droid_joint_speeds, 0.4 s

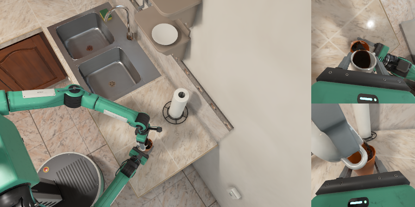R joints 9 23 -26 87 -150 15 -6, 668 -185 55, 86 39 -33, 41 -91 -1, 63. L joints 67 -9 -79 44 -101 74 1, 652 -177 138, -9 -29 -95, -75 -61 26, 68. Torso joints 873. Camera 471 -452 1519, 25 30 -92, 84 -54 5

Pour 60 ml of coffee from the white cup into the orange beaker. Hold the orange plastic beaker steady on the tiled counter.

[0.00, 0.00, 0.00, 0.00, 0.00, 0.00, 0.00, 0.50, 0.04, -0.16, 0.01, -0.31, 0.05, 0.08, -0.13, 0.44, 0.000]
